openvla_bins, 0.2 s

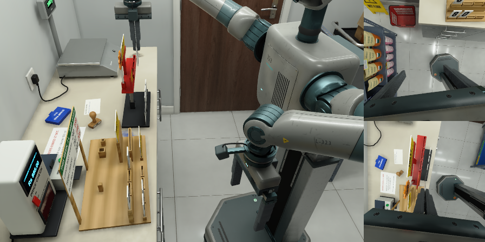R -177 -291 1182, -2 75 66, 100 -4 7, 3. L 165 207 771, -1 76 65, -27 -62 73, 128. Base. Camera 937, 1 -77 -64

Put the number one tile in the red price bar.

113 113 154 128 128 128 0 128 128 128 128 128 128 255 128 128 128
